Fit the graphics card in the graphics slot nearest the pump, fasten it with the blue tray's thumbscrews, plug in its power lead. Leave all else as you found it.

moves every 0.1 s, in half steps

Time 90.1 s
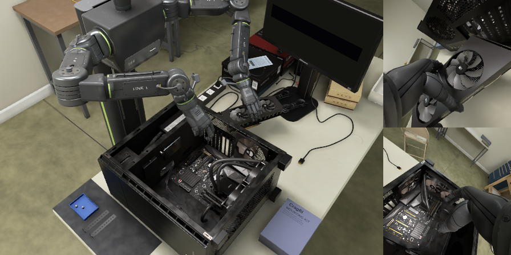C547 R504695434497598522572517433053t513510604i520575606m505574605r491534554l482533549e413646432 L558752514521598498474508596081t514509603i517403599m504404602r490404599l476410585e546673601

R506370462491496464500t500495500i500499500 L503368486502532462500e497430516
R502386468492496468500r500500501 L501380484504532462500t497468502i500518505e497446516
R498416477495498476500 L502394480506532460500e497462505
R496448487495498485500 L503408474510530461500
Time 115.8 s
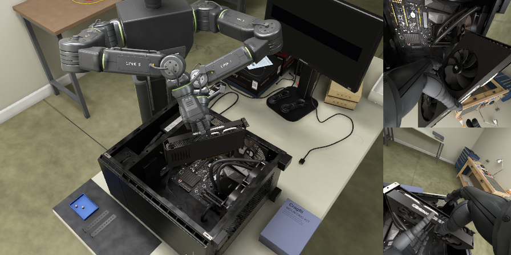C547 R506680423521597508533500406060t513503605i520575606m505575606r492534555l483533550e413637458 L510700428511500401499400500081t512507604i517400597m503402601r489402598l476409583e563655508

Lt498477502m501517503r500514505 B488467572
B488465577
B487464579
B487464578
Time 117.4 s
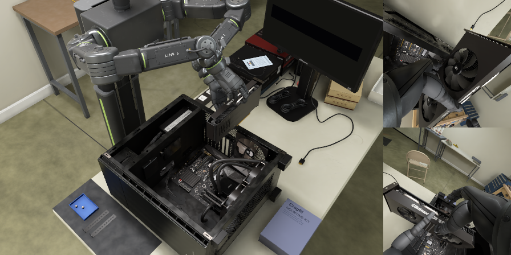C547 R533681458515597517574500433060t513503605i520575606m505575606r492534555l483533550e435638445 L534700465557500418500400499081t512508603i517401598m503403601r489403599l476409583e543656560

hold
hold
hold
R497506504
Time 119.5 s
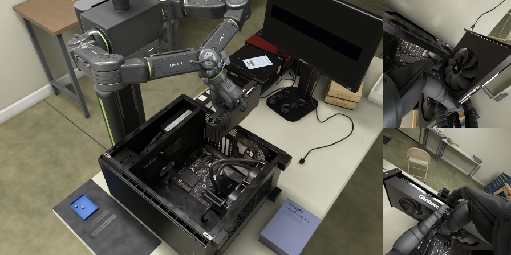C547 R534693460515597516574500433051t513507605i520572606m505570606r492534555l483533550e438643444 L534700465557501418499400499081t512507603i517401598m503402601r489402598l476409583e543656559

Rt500504500i500497500m500495500
Rt500504500i500496500m500495500 Lt500476503r500515505
Rt500504500i500496500m500494500
Rt500504500i500496500m500494500
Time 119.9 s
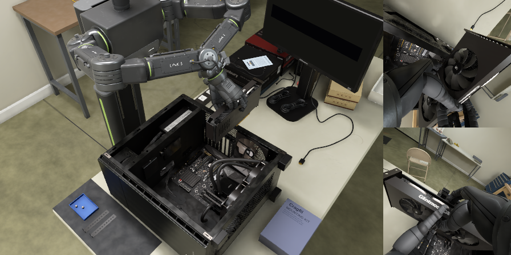C547 R534693460515597516574500433041t513512605i520567606m505564606r492534555l483533550e438643444 L534700465557501418499400499081t512507603i517401598m503402601r489402599l476409583e543656559

Rt500504500i500495500m500499500
Rt500501500i500495500m500500499
Rt500499500i500494500
Rt500506499i500496499m500494498
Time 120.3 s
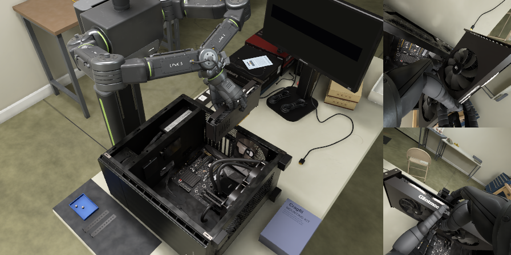C547 R534693460515597516574500432039t513512605i520564606m505565605r492534555l483533550e438643444 L534700465557501418499400499081t512507603i517401598m503402601r489402599l476409583e543656559

Rt501520496i499491498m500488497r500500498l500500499
Rt502531491i498485496m499484495l500500498
Rt503532490i498483496m499483495r500500498
Rt503533489i498483495m499483494r500500498l501500498
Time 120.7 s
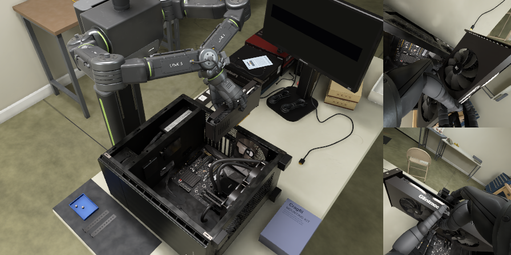C547 R534693460515598516574500433035t513515604i520562605m505562605r492534553l482533548e438643444 L534700465557501418499400499081t512507603i517401598m503402601r489402599l476409583e543656560

Rr500500498l501500498
Ri499483496r500500498
Rr500500498l500500498
hold
L498496502t499482503i500510504m500512502r500511504
Rt502533489r500500498l500501498 Lt500494501i500503501m500504501r500504502
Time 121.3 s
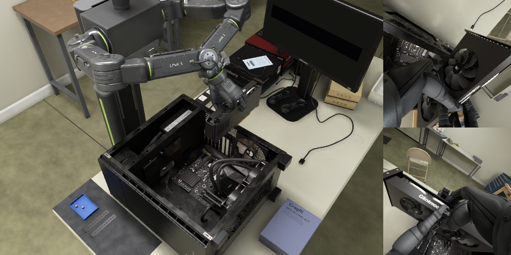C547 R534693460515598516574500433035t513515605i520562605m505562605r492534551l482533545e438643444 L534700465557500418499400499081t512507603i517401598m503402601r489402599l476409583e543656560

Lt500501500i500499500m500499500r500499500
R497498504500500498500 Lt500502499i500499499m500499499r500499499l500498499
Rr500501498l500501499 Lt500503499i500500499m500500499r500500499l500497498
Rt502529491i498485496m500484495 L498496502500500500500t500503499i500500499m500500499r500500499l500497498
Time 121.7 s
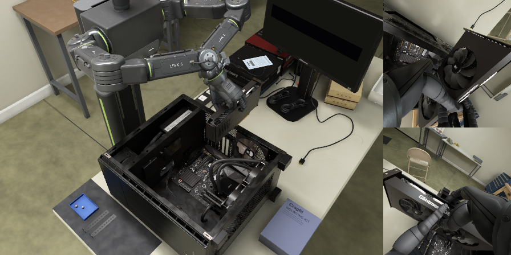C547 R534694460515597517574500433035t512515605i520562605m505562605r492535549l482534544e438644444 L534700465557500418499400499081t512509603i517396595m503398599r489398596l476407582e543656560

Rt502523494i499488497m500487496r500501498 Lt500507497i500497498m500497497r500498497l500494495
Rl500501499 Lt499514492i500493495m500495494r500494494l499491491
Rr500501499 Lt498517489i501494494m500491490r500490490
Rt502524494 L495500503t501513490i501495495m500492491r500491491l499495495
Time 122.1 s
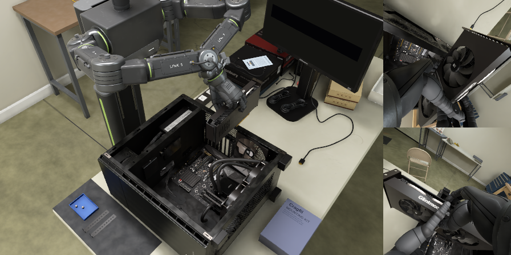C547 R534694460515597517574500433035t512514605i520562605m505563605r492536547l482535542e438644444 L534699464557500418499400499081t511523596i517390590m503392593r489391589l476399575e543655560

Rt503527492i498487497m500486495 Lt501507493i500499499m500496496r500497497l499497496
Rt503530490i498485496m500484494 Lt501504497i500501501m500500501r500501501l499497496
Rt504533489i498483496m499483494 Lr500502503
Li500501501m500502502
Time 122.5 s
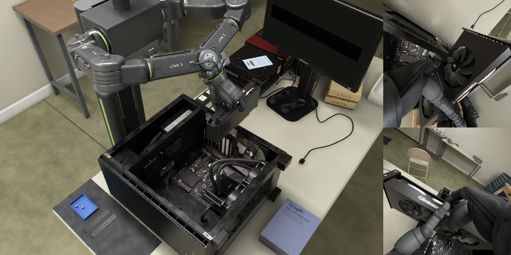C547 R534694460515597517574500433035t512515604i520562605m505563605r492536547l482535542e438644444 L534700465557500418499400499081t512531589i518389589m503388590r489388587l474395570e543656560

R496492501 Lm500501501
hold
L498500502
L498504502
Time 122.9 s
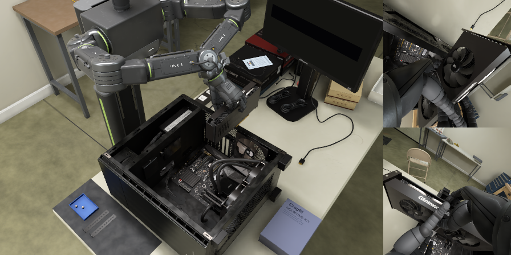C547 R534694460515597517574500433035t512515605i519562606m504562605r492536547l482535542e438644444 L534700465557500418499400499081t512531589i518390589m503389591r489389588l474395570e543656560

L497508504
L495510505
L492510509
L486508520
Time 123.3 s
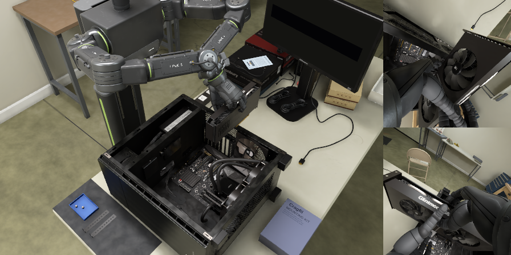C547 R534694460515597517574500433035t512515605i519562606m504562605r492536547l482535542e438644444 L534701465557500418499400499081t512531589i518390589m503389591r489389588l474395570e543657559

L479506533
L474502548
L476500560
L495496576
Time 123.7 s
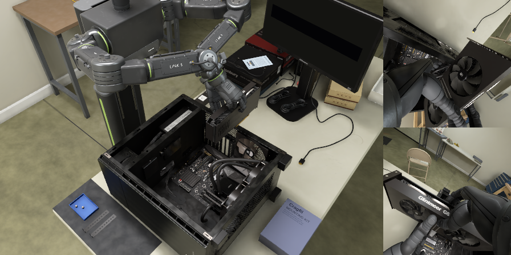C547 R534694460515597517574500433035t512515605i519562606m504562605r492536547l482535542e438644444 L531702471557500418499400499081t512531589i518390589m503389591r489389588l474395570e544657563

L517494587
L545494601
L564494609
L572492610
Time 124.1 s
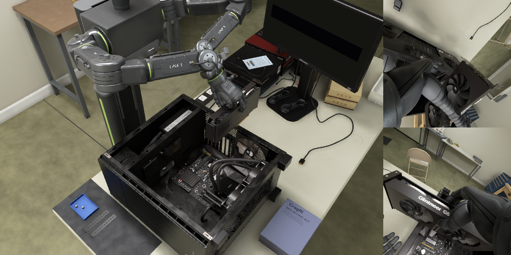C547 R534694460516597517574500433035t512515605i519562606m504562605r492536547l482535542e438644444 L536702486557500418499400499081t512531589i518390589m503389591r489389588l474395570e547657580

L569492604
L554494584
L539494561
L520496535
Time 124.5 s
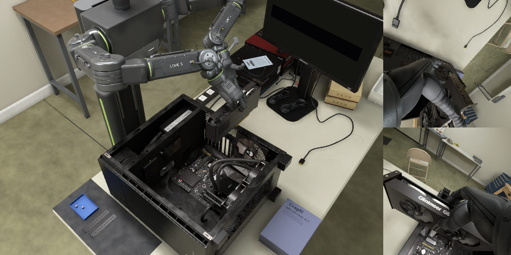C547 R534694461515597517574500433035t512515605i519562606m504562605r492536547l482535542e438644444 L546701501556500417500400499081t512531589i518390589m503389591r489389588l474395570e545659601

L507496516
hold
hold
hold
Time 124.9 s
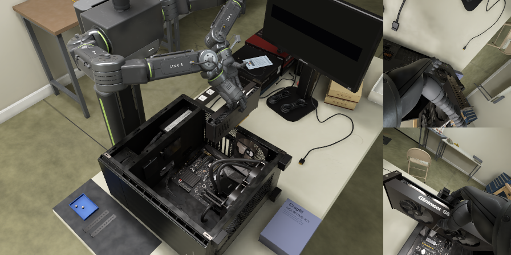C547 R534694460515597517574500433035t512515605i519562606m504562605r492536547l482535542e438644444 L548701503557500418499400499081t512531589i518390589m503389591r489389588l474395570e545659604

R483490494
R467490483e472494486
R442488464e442494472 L496498501
R419488447500500498500e420494463
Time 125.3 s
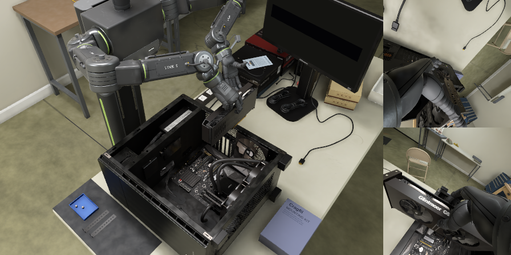C547 R529694457516597517574500433035t512515605i519562606m504562605r492536547l482535542e434643442 L548701503557500418500400499081t512531589i518390589m503389591r489389588l474395570e545659604

R399486433e398502457
R390490429e388508459
R392508438500500498500e391516466
R402532452 Le501494496
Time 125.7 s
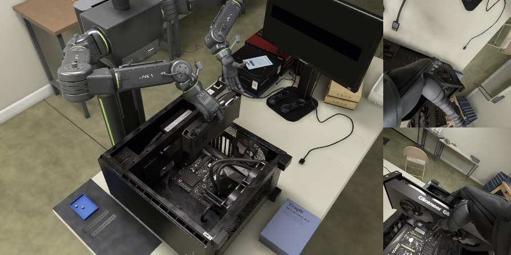C547 R513694446517597517574498433035t512515605i519562606m504562605r492536547l482535542e416644435 L548701503557500418499400499081t512531589i518390589m503389591r489389588l474395570e545659604

R420566470
R440592486
R460614496
R473622503e498558489
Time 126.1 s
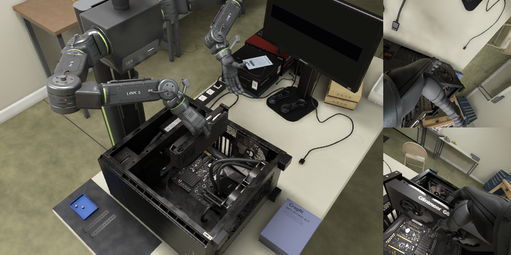C547 R504710443517597517574499433035t512514605i519562606m504562605r492536547l482535542e406652432 L548701503557500418499400499081t512531589i518390589m503389591r489389588l474395570e545658604

R485626505e510562492
R495622507e525558497
R504612513
R511600518
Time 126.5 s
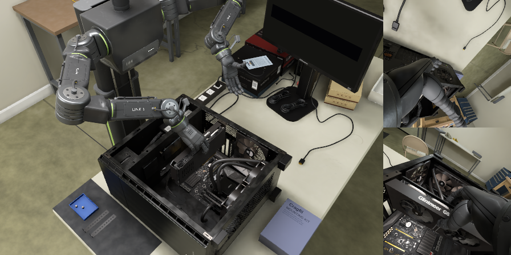C547 R503731444517597517574499433035t512514605i519562606m504562605r492536547l482535542e409662431 L548701503557500418499400499081t512531589i518390589m503389591r489389588l474395570e545659604

R517584526
R521572529
R519560528
R514552521
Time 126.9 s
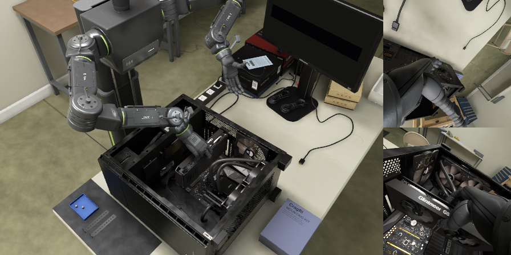C547 R507744448517597517574499433035t512514605i519562606m504562605r492536547l482535542e415671432 L548701503557500418499400499081t512531589i518390589m503389591r489389588l474395570e545659604

R509542514e527528509
R504536509e517518506
R499524504
R497516504
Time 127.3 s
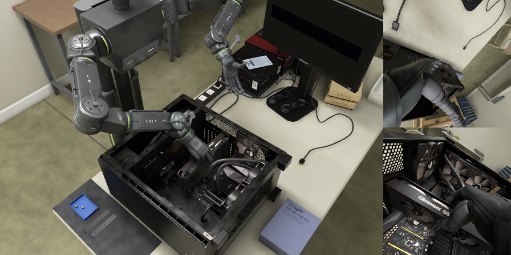C547 R508751449517597517574499433035t512514605i519562606m504562605r492536547l482535542e419675433 L548701503557500418499400499081t512531589i518390589m503389591r489389588l474395570e545659604

hold
hold
R498494502
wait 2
R498494502
R498496502t503533489m501483493
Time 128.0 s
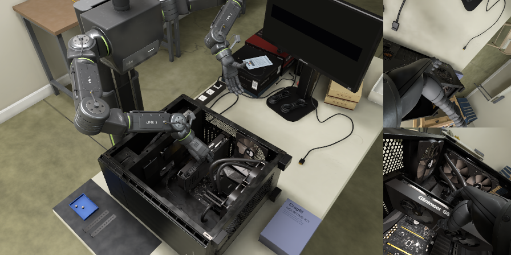C547 R508752449517597517574499433035t512514605i519562606m504562605r492536547l482535542e419676433 L548701503557500418499400499081t512531589i518390589m503389591r489389588l474395570e545659604

R500500502
R500502502
R501504504
R499504504
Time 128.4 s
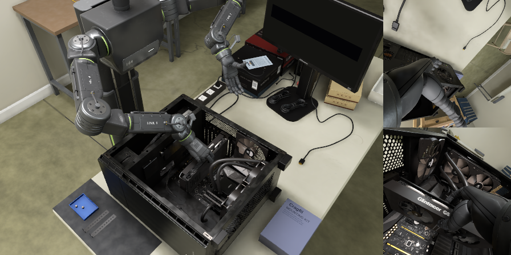C547 R508753449517597517574499433035t511514605i520562606m506562605r492536547l482535542e420677433 L548701503557500418499400499081t512531589i518390589m503389591r489389588l474395570e545659604

R499500504
hold
R500494502
R498494502t505534489i499484496
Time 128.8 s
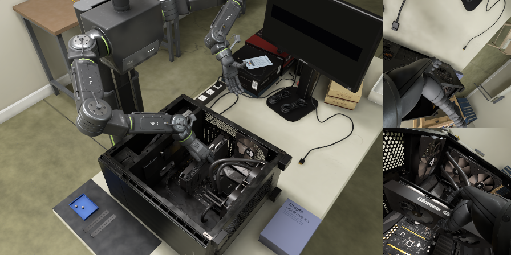C547 R509754449517597517574499433035t511514605i520562606m506562605r492536547l482535542e420678433 L548701503557500418499400499081t512531589i518390589m503389591r489389588l474395570e545659604

hold
hold
hold
hold
R496492501500502500500t506534488m498482493
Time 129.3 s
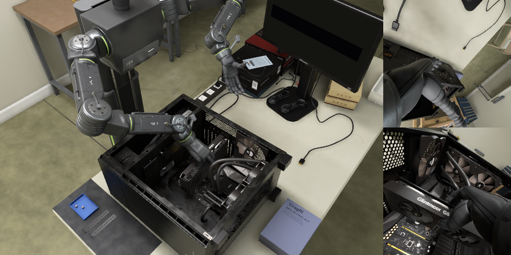C547 R508755449517597517574499433035t511514605i521561606m507562605r492536547l482535542e420678433 L548701503557500418499400499081t512531589i518390589m503389591r489389588l474395570e545659604

R495492503
R495492503500504500500
hold
hold
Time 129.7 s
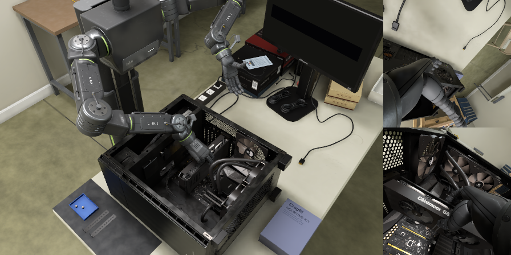C547 R508754450517597517573499431035t512514605i521562606m505562605r492536547l482535542e420678433 L548701503557500418499400499081t512531589i518390589m503389591r489389588l474395570e545659604

R496494501
R496496501
R498500502
R498502502
R498502502
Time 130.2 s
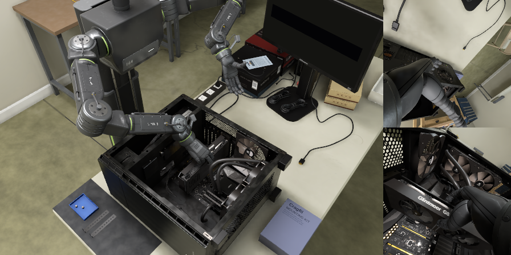C547 R508755450517597517573499431035t512514605i521562606m505562605r492536547l482535542e420679434 L548701503557500418499400499081t512531589i518390589m503389591r489389588l474395570e545659604

R498500502
R498502502t505526493i498488497m499486495
Rt505524493i498489497m499487495
hold
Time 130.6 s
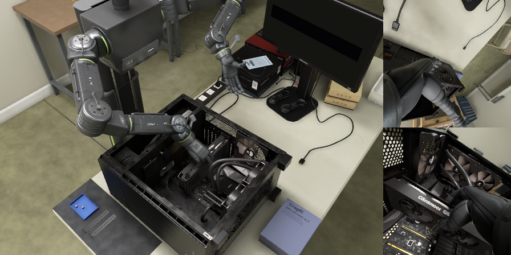C547 R508756450517597517573499431035t513514605i520562606m505562605r492536547l482535542e420679434 L547701503557500418499400499081t512531589i518390589m503389591r489389588l474395570e545659604

R498502502t505528492i498488497m500486495
Rt505532490i499486496m500485494
Rt505535488i499485496m500483493
hold
Rm499484494
hold
R500500500
R500496500
R500494500
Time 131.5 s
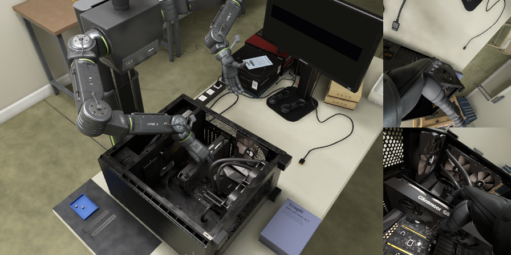C547 R508756450517597516573499431035t513514604i520561605m505561605r492536547l482535542e420679434 L548701503557500418499400499081t512531589i518390589m503389591r489389588l474395570e545659604

R500490500
R498488500
R498486500
hold
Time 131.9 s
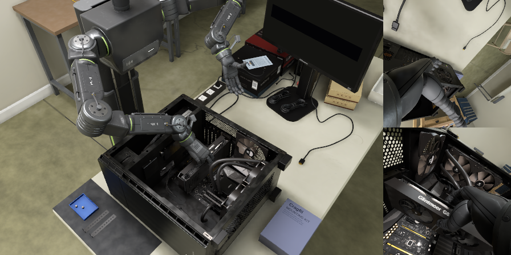C547 R508755449517597517573499431035t513514604i520562605m505562605r492536547l482535542e420679434 L548701503557500418499400499081t512531589i518390589m503389591r489389588l474395570e545659604

hold
hold
hold
hold
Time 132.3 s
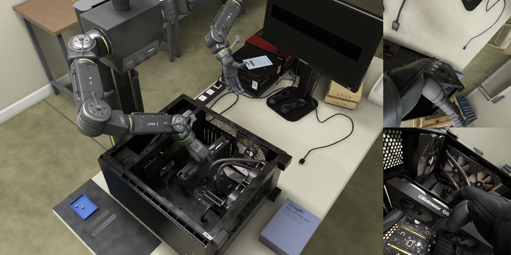C547 R508755449517597517573499431035t514514604i520562605m505562605r492536547l482535542e420679433 L548701503557500418499400499081t512531589i518390589m503389591r489389588l474395570e545659604

hold
hold
R498492500500498500500
hold
Rt503534488
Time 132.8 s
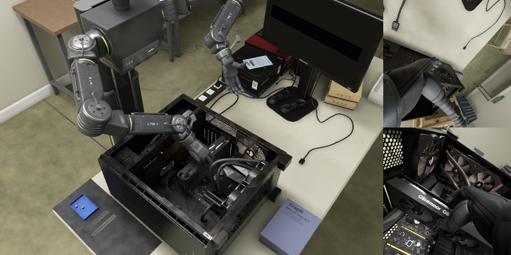C547 R508755449517597517573499432035t514514604i520562605m505562605r492536547l482535542e420678433 L548701503557500418499400499081t512531589i518390589m503389591r489389588l474395570e545659604

R498494502500498498500
R498496502
R498500502
R498500502
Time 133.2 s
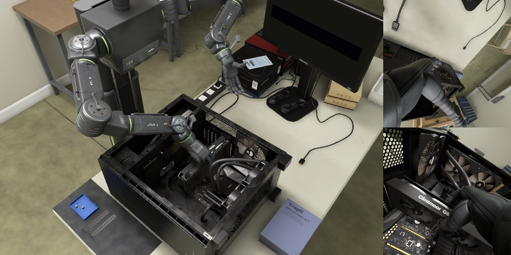C547 R508755449517597517574499432035t513514604i520562605m505562605r492536547l482535542e420679433 L548701503557500418499400499081t512531589i518390589m503389591r489389588l474395570e545659604

R498502502
R498500502
R498500502t502526493i499489498m500487496
hold
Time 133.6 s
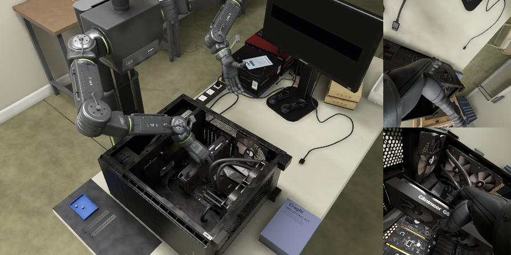C547 R508756449517597517574499432035t513514604i520562605m505562605r492536547l482535542e420679434 L547701503557500418499400499081t512531589i518390589m503389591r489389588l474395570e545659604

R500500502
Rt502530491i499487497m500485494
Rt503533490i498485497m500484494
Rt503534488i498484496m499483493
hold
Ri499485496
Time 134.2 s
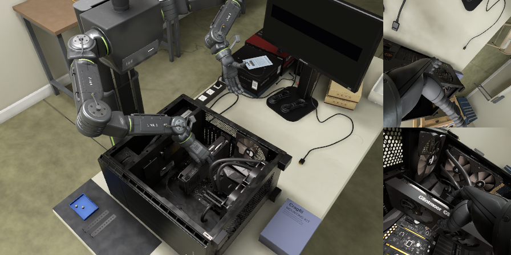C547 R508756449517597517574499432035t512514604i519562605m505562605r492536547l482535542e420680434 L548701503557500418499400499081t512531589i518390589m503389591r489389588l474395570e545659604

R499498504
R499494504500500502500t503531491i499487497m500485495
R499488504t503529492i499488497m500486495
R500482502t504531490i499487497m500485494
